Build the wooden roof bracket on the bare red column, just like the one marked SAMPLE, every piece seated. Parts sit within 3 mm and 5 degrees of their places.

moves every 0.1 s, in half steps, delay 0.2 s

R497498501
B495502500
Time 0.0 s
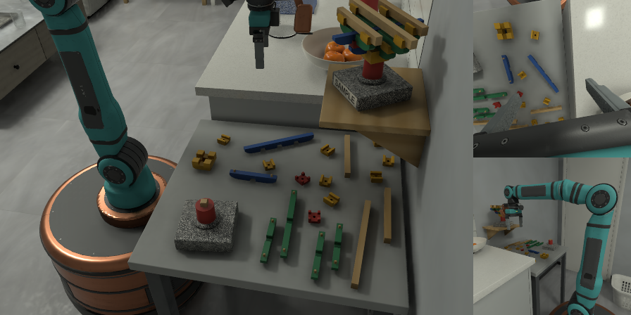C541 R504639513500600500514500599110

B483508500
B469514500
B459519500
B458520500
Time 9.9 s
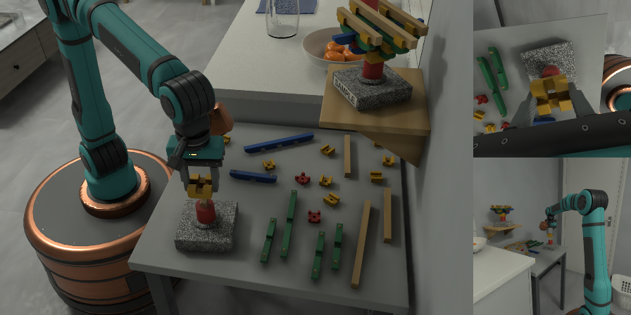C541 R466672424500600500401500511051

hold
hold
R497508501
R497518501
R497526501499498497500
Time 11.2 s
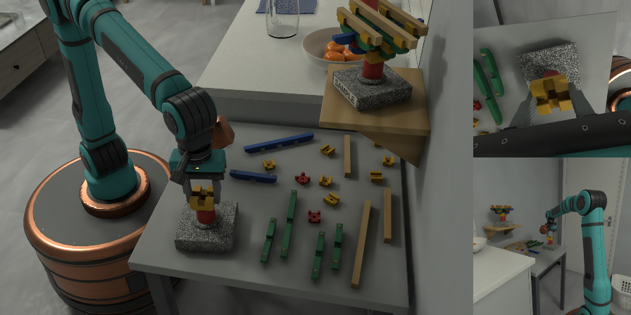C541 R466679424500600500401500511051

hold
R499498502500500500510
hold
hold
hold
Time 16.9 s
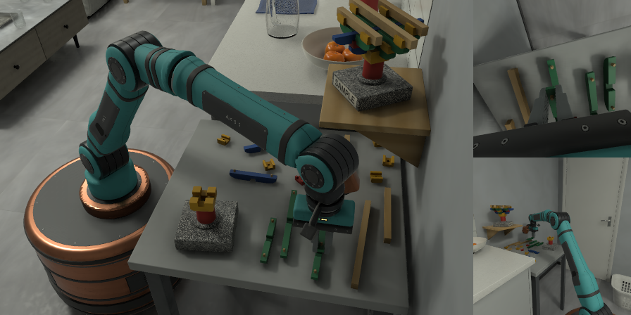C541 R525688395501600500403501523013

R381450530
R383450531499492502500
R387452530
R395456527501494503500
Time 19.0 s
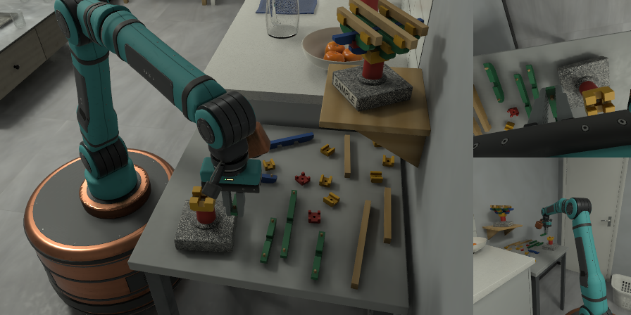C541 R484672406500600501401500515013

R422470521500496500500
R422470521500494500500
R434484518499496502500
R450494516
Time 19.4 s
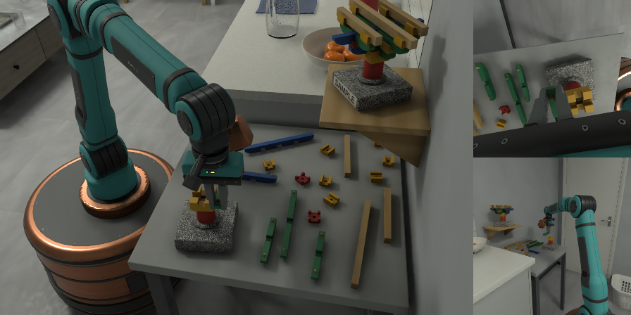C541 R473667409501600500401501513013

R469508511
R484516506
R492514503
hold
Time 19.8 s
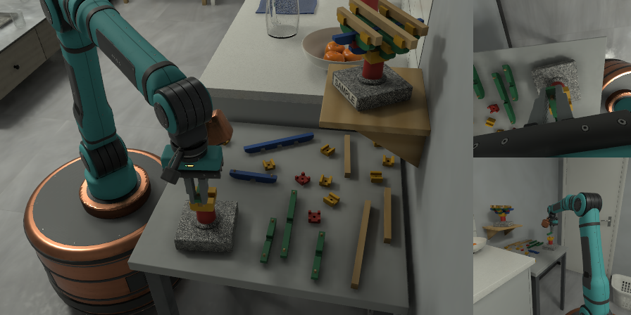C541 R465667411500600500401500511013

R497500501
hold
hold
hold
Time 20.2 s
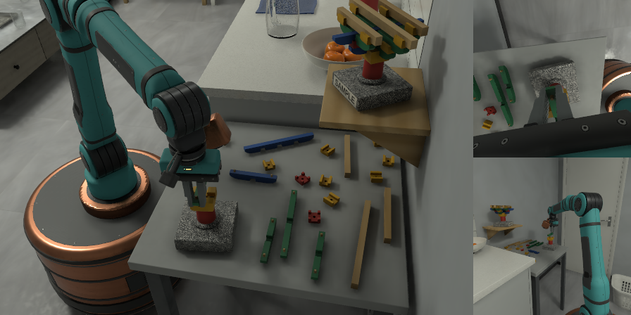C541 R465669411500600500401500512013

R499510502
R499522502
R499528502
R499526502
R499520502
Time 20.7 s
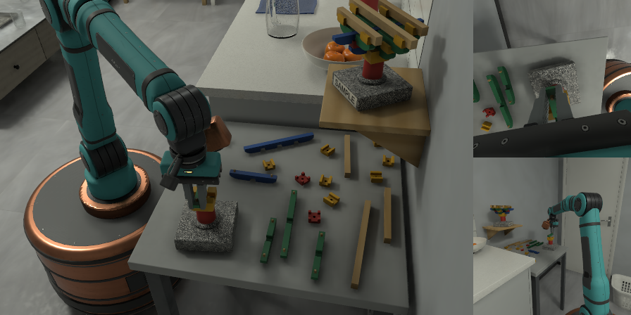C541 R465671411500600500401500512013

R499516502
R499510502
R499506502
hold
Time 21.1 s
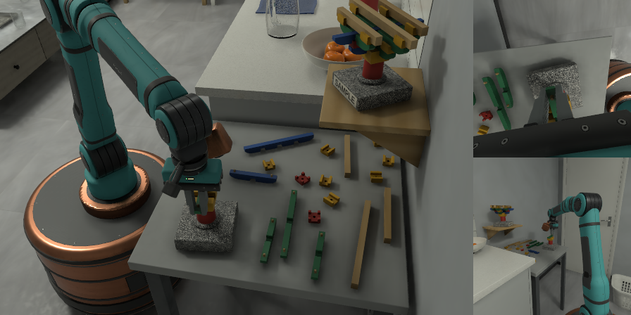C541 R465675411500600500401500512013

hold
hold
R497498503498500499510
hold
hold
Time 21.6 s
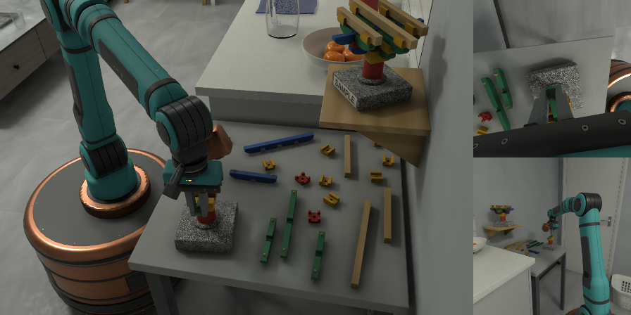C541 R465676411500600500401500512013

R499496502
R499494502
R499480502
R498464504
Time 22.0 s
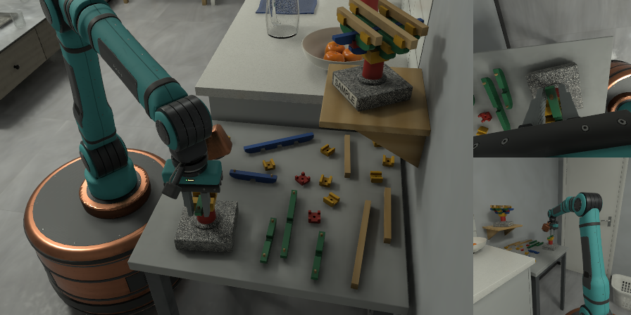C541 R465676411500600499401500512023

R500452506500502500500
R501450513502508501500
R504458526502518501500
R510468539500528500500
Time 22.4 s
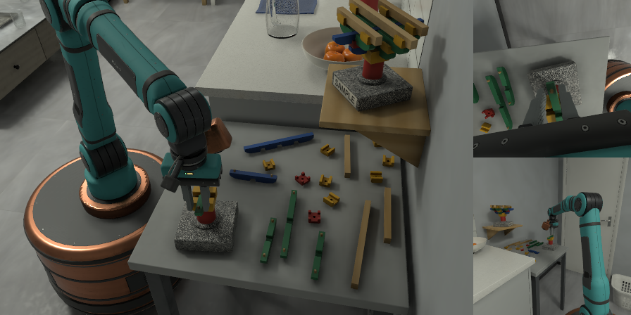C541 R465671412500600500401500512023

R514476554500538500500
R519482562498546499500
R522488566500550500500
R522492566500552500500
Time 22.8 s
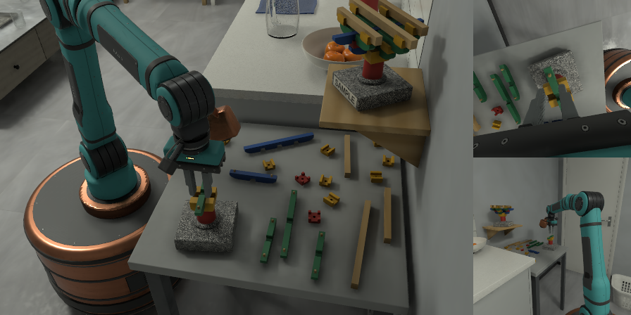C541 R467666418499600500404499528023

R522496566500552500500
R522498566500552500500
R520504565500550500500
R519508562501548498500
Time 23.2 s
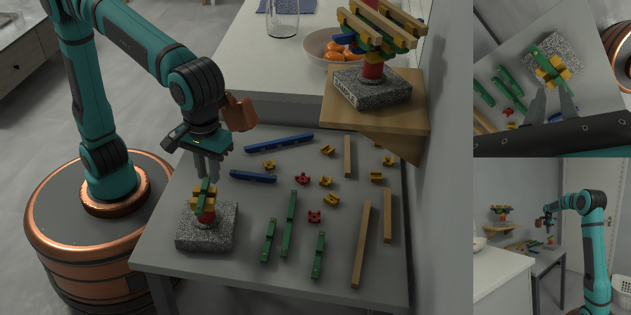C541 R471665429499600500418499558023

R517514562501548498500
R517520562501550498505
R518526560500552500500
R516532559500552500500
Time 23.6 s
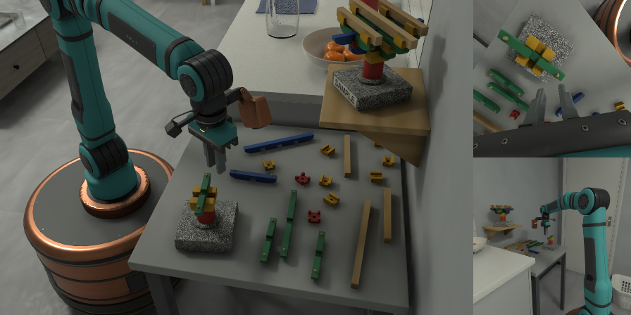C541 R474667438499600500435499576024

R514534558498552499500
R514536558499550497500
R514536558499550497500
R516540559501550498500
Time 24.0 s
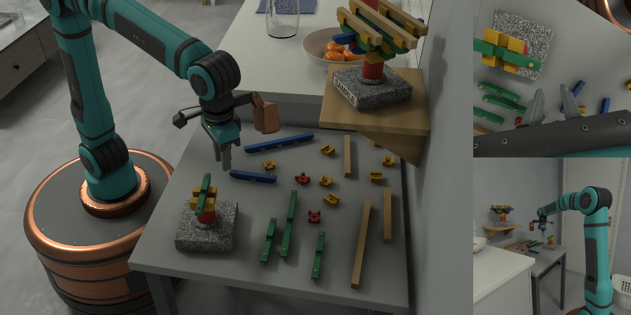C541 R477673447499600500460500591028

R514540558500552500500
R514542558500552500500
R514542558500552500500
R515544556501550498500
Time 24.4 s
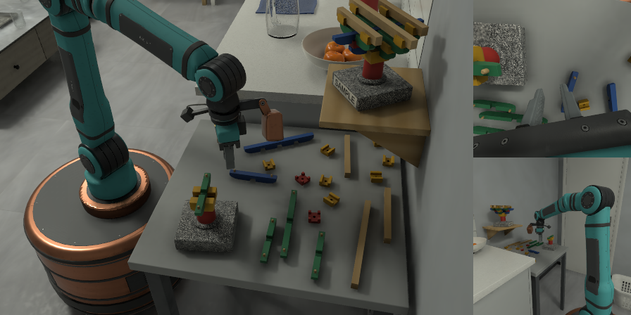C541 R480681457499600500491500600028

R512544553501546498500
R511542546499540497500
R507540535500530500500
R505536524500520500500
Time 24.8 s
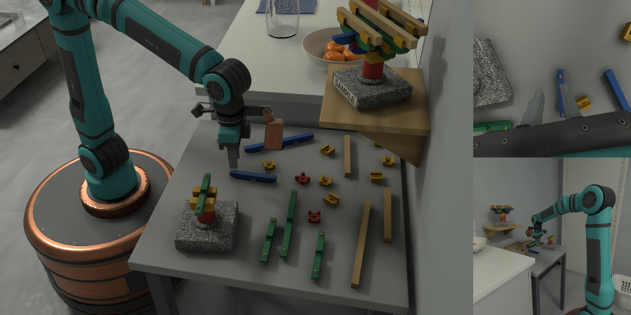C541 R483687465500600500515500599028

R503526514500510500500
hold
hold
hold
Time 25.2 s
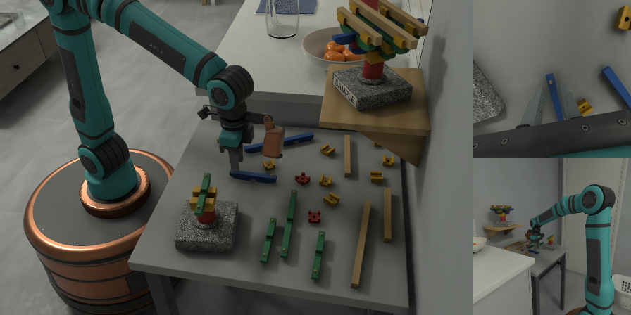C541 R484693468500600500526500596028

R498516499
R498532499
R498544499
R500540500
R500530500
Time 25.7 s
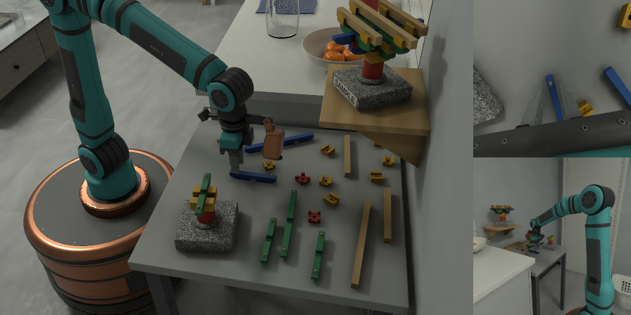C541 R484695468500600500527500596028

R499520502
R497512501
hold
hold
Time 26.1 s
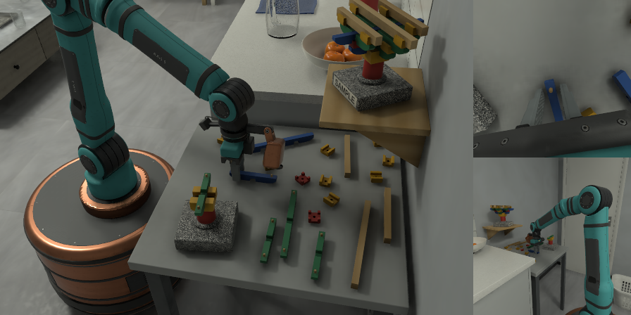C541 R484701468500600500527500596028

R499498502500500500472
hold
hold
hold
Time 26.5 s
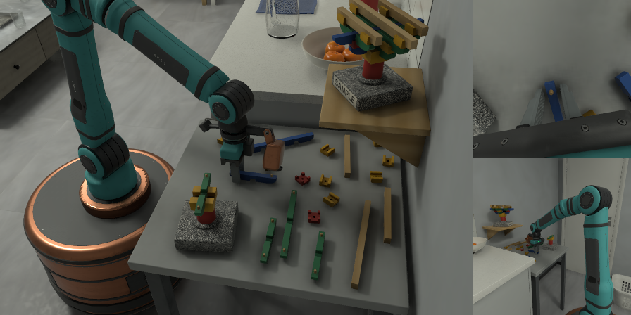C541 R484702468500600500526500596020

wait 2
R499486502
R497474501
R497458501
R497450501
R495444496
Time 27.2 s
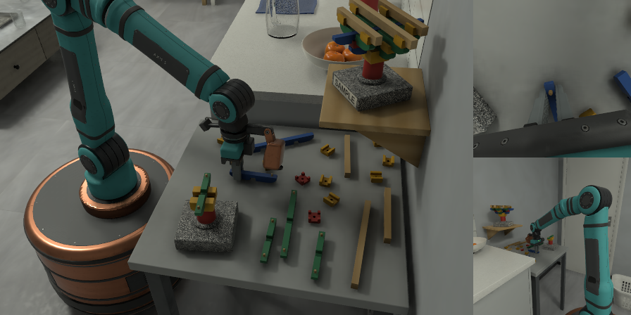C541 R484701468500600500526500596013

R490440487500498500500
R476430468500496500500
R463420449500494500500
R449410431500492500500
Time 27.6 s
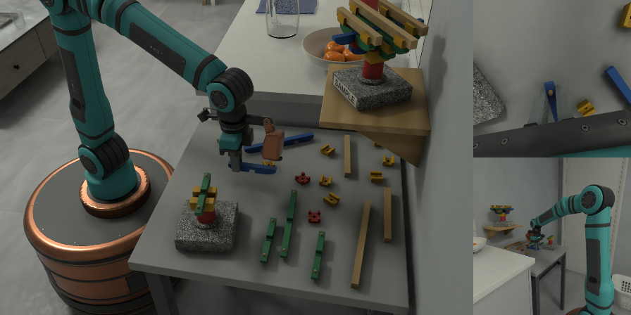C541 R483693467500600500526500596013

R442408421500490500500
R441410419498490499500
R442414421498490499500
R451428431497492501500
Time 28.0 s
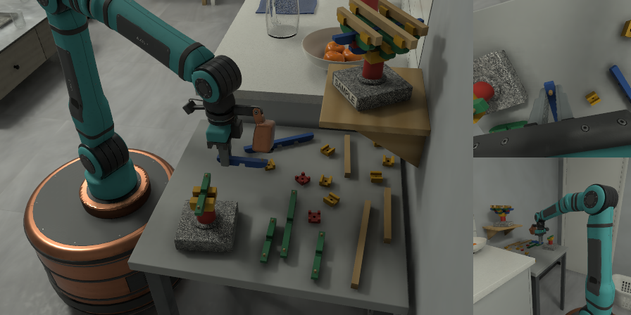C541 R477680458501600501522499597013

R459444443499494502500
R474466465499496502500
hold
hold
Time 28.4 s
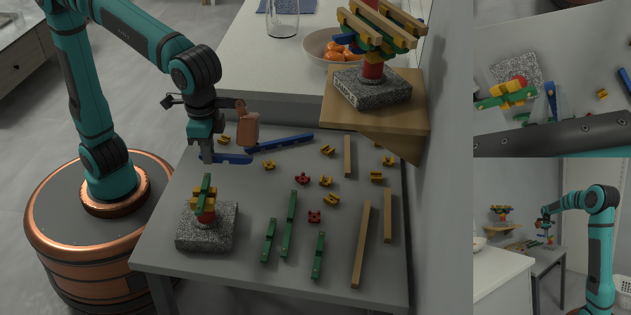C541 R468668446501600500517500598013

hold
hold
R491492490
R484486476500498500500
R472486453500496500500
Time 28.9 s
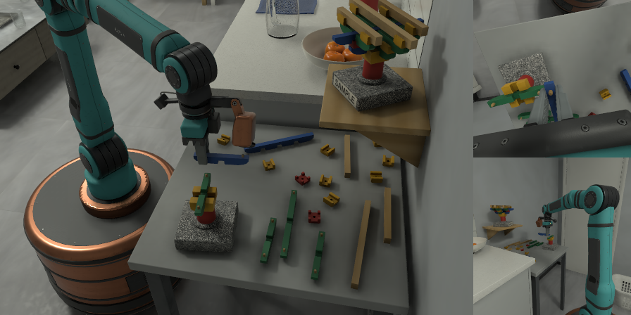C541 R467666443500600500517500599013

R464490437500494500500
R457496427500494500500
R457502427500494500500
R463508439
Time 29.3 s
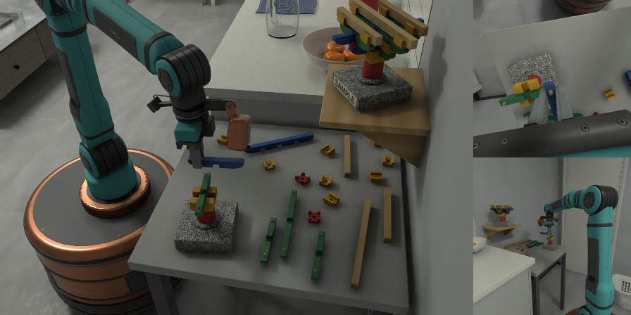C541 R462664436500600500514500599013

R474516454497496501500
R483522473
R492522488
R494516498
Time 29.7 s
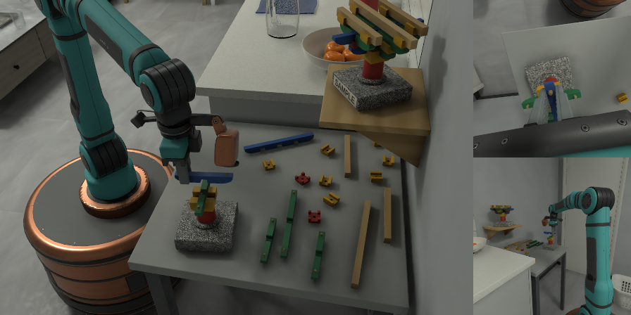C541 R457666426500600500512500599013

hold
hold
hold
hold
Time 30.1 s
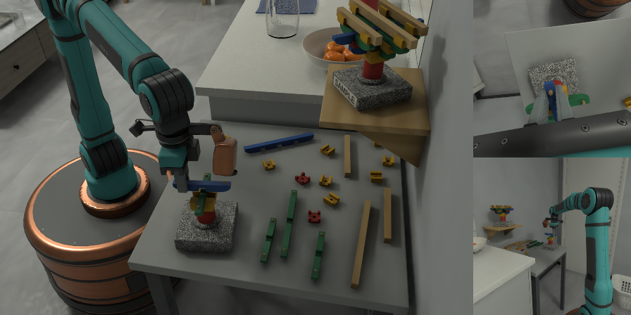C541 R456669425500600500511500599013

R499508502
R499520502
R499526502
R499526502
R499520502501500498500
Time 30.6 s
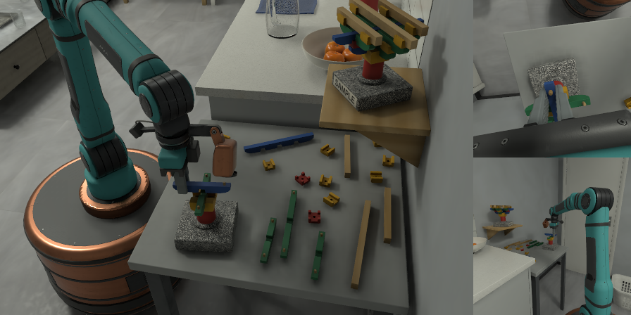C541 R456671425500600500511500599013

R499516502
R497512501
hold
hold
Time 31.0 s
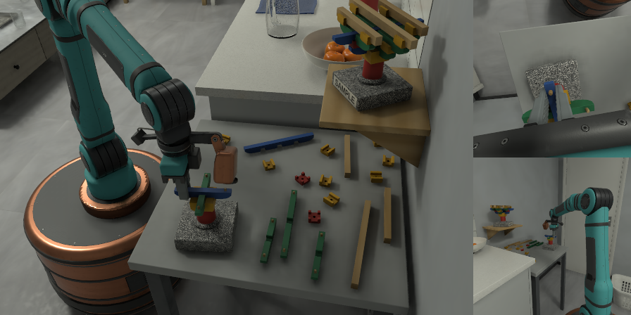C541 R456675425500600500511500599013

hold
hold
R499498502500500500510
hold
hold
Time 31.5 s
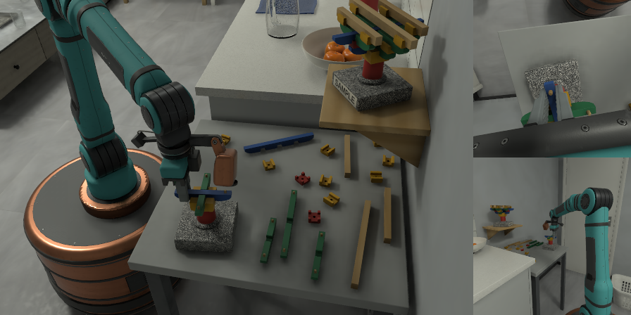C541 R456676424500600500511500599013

hold
R497494503
R497478501
R499464502
R506452500
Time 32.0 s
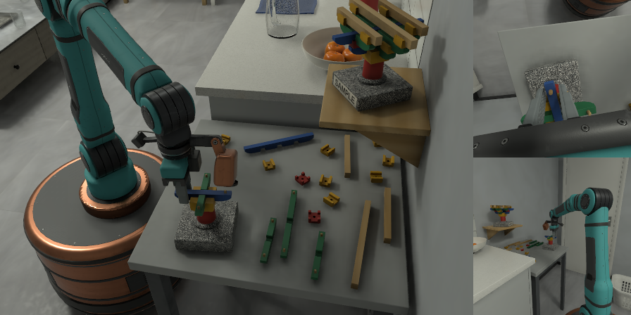C541 R456676424500600500511500599023

R519452501499500497500
R548458501
R579468503498500495508
R611478504499500493500
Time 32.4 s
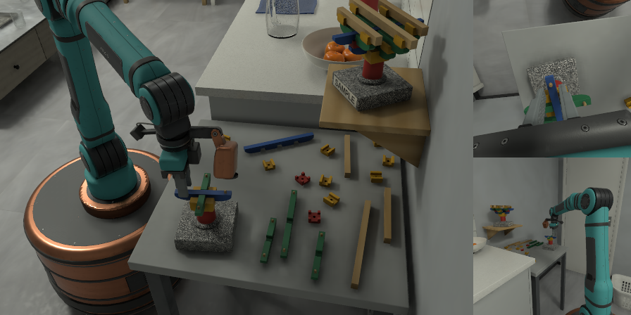C541 R457670424501600500511500599023

R630488505499500491513
R638502506498500488500
R638518508498500488505
R635536509498500488500
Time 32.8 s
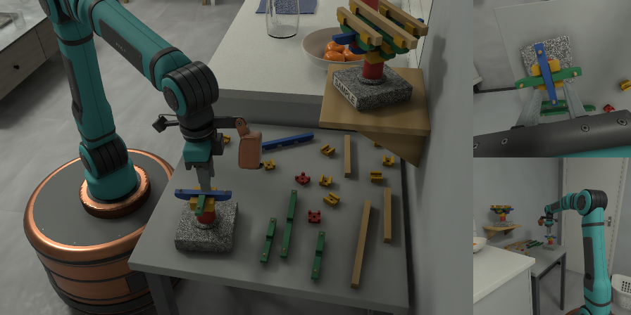C541 R476666424504600499511500599037

R633550513499500487500
R629564513499500487500
R629568513499500487500
R626570514499502487500
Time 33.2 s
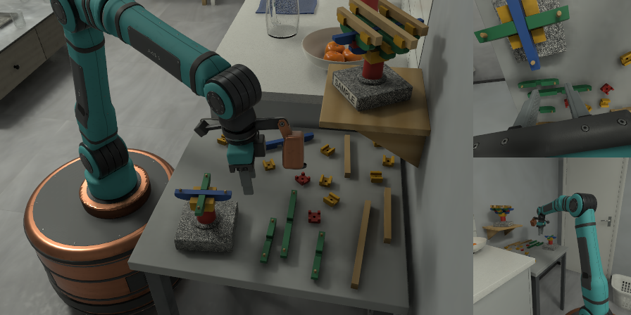C541 R495671425509600499511500599042

R621572512499502487500
R607570513498500488500
R589564510498500490500
R563554509499500493500
